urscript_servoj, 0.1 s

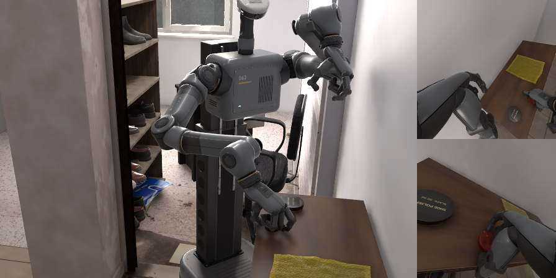R joints 35 56 -25 86 65 -62 -1, 680 -347 969, 1 2 -100, 93 36 2, 31, tips 17 14 109, 27 78 109, 6 44 75, -13 40 67. L joints 98 13 -40 65 59 -105 88, 618 -133 1298, -14 -36 -92, -92 -30 26, 30, tips 17 -14 108, 27 -78 109, 6 -44 75, -13 -40 67. Torso joints 688. Camera 1451 -1014 1631, -80 48 -37, 51 86 1
servoj([0.6116, 0.9800, -0.4298, 1.4994, 1.1341, -1.0747, -0.0155]) # right
rq_move(174) # right
set_thumb([0.017, 0.014, 0.109]) # right
set_index([0.027, 0.078, 0.109]) # right
set_middle([0.006, 0.044, 0.075]) # right
set_ring([-0.013, 0.040, 0.067]) # right
servoj([1.7187, 0.2226, -0.7015, 1.1280, 1.0279, -1.8331, 1.5343]) # left
rq_move(175) # left
set_thumb([0.017, -0.014, 0.108]) # left
set_index([0.027, -0.078, 0.109]) # left
set_middle([0.006, -0.044, 0.075]) # left
set_ring([-0.013, -0.040, 0.067]) # left
set_torso([0.688])

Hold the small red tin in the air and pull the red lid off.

servoj([0.6114, 0.9794, -0.4299, 1.4980, 1.1340, -1.0730, -0.0166]) # right
servoj([1.7196, 0.2220, -0.7018, 1.1258, 1.0280, -1.8323, 1.5333]) # left
rq_move(173) # left
set_thumb([0.017, -0.013, 0.109]) # left
set_ring([-0.013, -0.040, 0.066]) # left
